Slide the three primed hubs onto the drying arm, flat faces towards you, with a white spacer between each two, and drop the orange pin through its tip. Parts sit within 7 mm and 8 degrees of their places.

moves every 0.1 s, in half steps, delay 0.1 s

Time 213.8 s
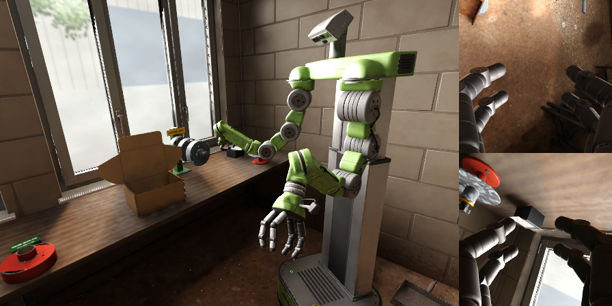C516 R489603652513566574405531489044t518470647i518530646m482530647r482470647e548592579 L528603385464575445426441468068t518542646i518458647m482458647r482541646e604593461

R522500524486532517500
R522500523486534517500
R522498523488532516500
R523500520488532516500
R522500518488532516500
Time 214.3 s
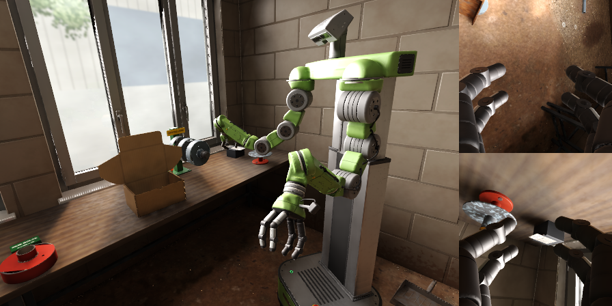C516 R495603658522577560403516516044t518470647i518530646m482530647r482470647e544587586 L528603385464575445426441468068t518542646i518458647m482458647r482541646e604593461

R522498518488532516500
R520498517489532518500
R519498515489532518500
R521500512488532516500
R521500512488532516500
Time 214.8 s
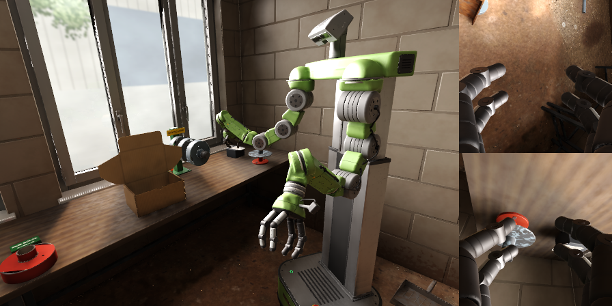C516 R500604662525585546409505541044t518470647i518530646m482530647r482470647e542582594 L528603385464575445426441468068t518542646i518458647m482458647r482541646e604593461

R520498511489532518500
R519500509489532518500
R519498509488532516500
R519498509488532514500
R518498509488532514500
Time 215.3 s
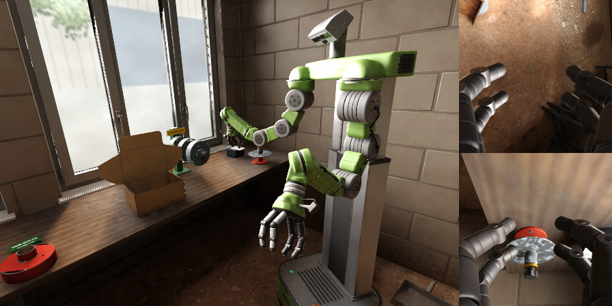C516 R504605665523593529425498566044t518470647i518530646m482530647r482470647e544578601 L528603385464575445426441468068t518542646i518458647m482458647r482541646e604593461

R519500507488532514500
R519500507489530512500
R516498505488528510500
R512498505492522507500
R509498503495514504500
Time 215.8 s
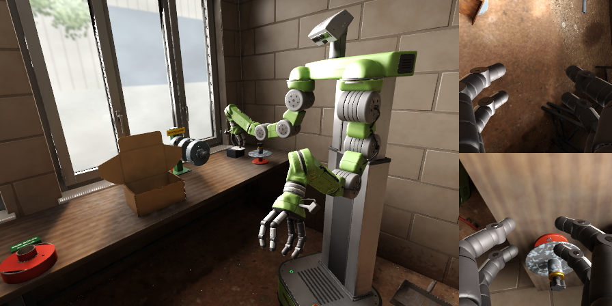C516 R509605667517598511449499586044t518470647i518530646m482530647r482470647e547571606 L528603385464575445426441468068t518542646i518458647m482458647r482541646e604593461

R506498500497506503500
R504498499
hold
hold
hold
R502492499e499490498 L502492499e500492500
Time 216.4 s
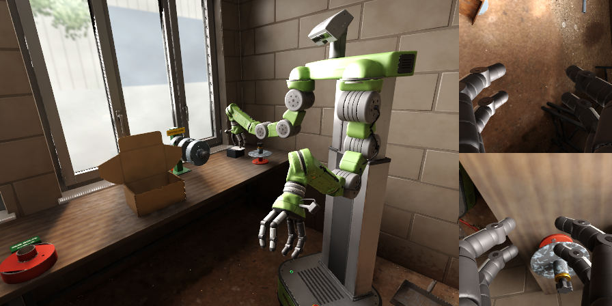C516 R509605667516598509453500588044t518470647i518530646m482530647r482470647e548569607 L528603385464575445426441468068t518542646i518458647m482458647r482541646e604593461

R501478497e499478498 L502480499e500480500
R501464497e500466500 L504466499e500466500
R504454499e498456501 L504456499e500458500
R504444499e498448501 L503446497e497452497
R504440499e498444501 L501442497e495450497
